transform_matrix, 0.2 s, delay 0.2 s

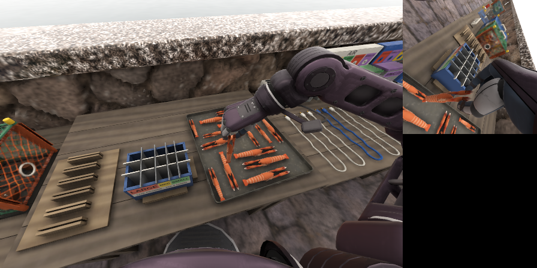R 351 -91 242, 23 3 -97, -19 98 -1, 9, tips 13 23 105, 13 54 106, 6 37 60, -9 34 53, -18 33 48. Base. Head -1 50. Camera 128 -5 521, 64 -1 -77, -3 -100 0
matrix: -0.956 -0.186 0.228 0.351 -0.183 0.982 0.033 -0.091 -0.230 -0.010 -0.973 0.242; gripper: 0.009; thumb: 0.013 0.023 0.105; index: 0.013 0.054 0.106; middle: 0.006 0.037 0.060; ring: -0.009 0.034 0.053; little: -0.018 0.033 0.048
base: 0.000 0.000 0.000
head: -0.026 0.872

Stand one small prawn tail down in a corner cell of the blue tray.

matrix: -0.962 -0.217 0.166 0.336 -0.214 0.976 0.036 0.025 -0.170 -0.001 -0.985 0.246; gripper: 0.000; thumb: 0.013 0.027 0.105; index: 0.013 0.051 0.105; little: -0.018 0.033 0.049
